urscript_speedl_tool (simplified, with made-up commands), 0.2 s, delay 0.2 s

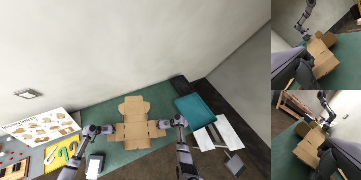R 219 905 84, -23 97 -2, -97 -23 -8, 11, tips 16 17 108, 22 42 64, 5 44 74, -11 40 66, -27 38 59. L -204 906 48, 23 97 2, -97 23 -8, 11, tips 15 -17 109, 22 -42 63, 5 -43 74, -11 -40 66, -27 -38 59. Base. Head 8 62. Camera 952, 0 88 47, 100 0 0

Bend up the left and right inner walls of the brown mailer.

right: speedl(in_tool([0.003, 0.182, -0.071, -0.12, 0.01, 0.01]), a=5)
right: rq_move(228)
right: set_thumb([0.000, 0.000, 0.000])
right: set_index([0.000, 0.000, 0.000])
right: set_middle([0.000, 0.000, 0.000])
right: set_ring([0.000, 0.000, 0.000])
right: set_little([0.000, 0.000, 0.000])
left: speedl(in_tool([0.001, -0.185, -0.064, 0.14, 0.01, 0.00]), a=5)
left: rq_move(229)
left: set_thumb([0.000, 0.000, 0.000])
left: set_index([0.000, 0.000, 0.000])
left: set_middle([0.000, 0.000, 0.000])
left: set_ring([0.000, 0.000, 0.000])
left: set_little([0.000, 0.000, 0.000])
set_base([0.000, 0.000, 0.00])
set_head([0.00, 0.00])
